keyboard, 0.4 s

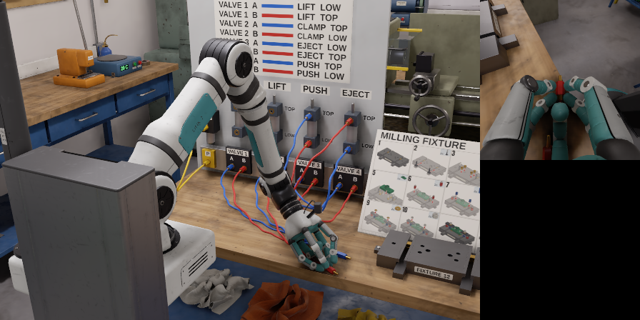R 192 784 1209, 46 64 -62, -78 62 6, 23, tips 0 -24 147, 23 -7 147, 9 10 146, 12 -17 93, -12 -5 147. Base. Camera 799, -1 38 93, 100 3 0

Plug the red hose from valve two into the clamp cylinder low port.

> x17 middle -10 -15 -9 little 16 6 -10
